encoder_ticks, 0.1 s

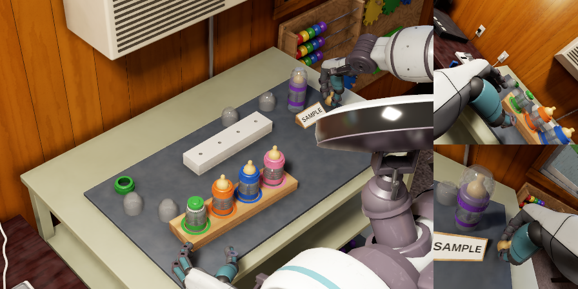R joints 128 74 -121 81 67 -36 47, 769 -680 34, 0 0 -100, 92 -38 0, 22, tips 21 34 154, 30 76 155, 6 77 155. L joints 47 47 -72 140 -48 -76 161, 522 35 93, 70 -68 -22, -70 -72 0, 69, tips 21 -13 154, 30 -102 154, 6 -103 155. Torso joints 387. Base. Camera -217 691 1269, 56 -51 -66, -67 -74 1
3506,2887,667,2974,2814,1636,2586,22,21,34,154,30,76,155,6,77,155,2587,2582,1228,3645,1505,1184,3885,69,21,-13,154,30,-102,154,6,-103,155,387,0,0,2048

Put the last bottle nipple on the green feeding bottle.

3553,2905,673,2992,2849,1599,2525,8,21,37,153,30,74,154,6,74,155,2586,2583,1228,3645,1504,1185,3887,69,21,-13,154,30,-103,154,6,-103,154,388,0,0,2048
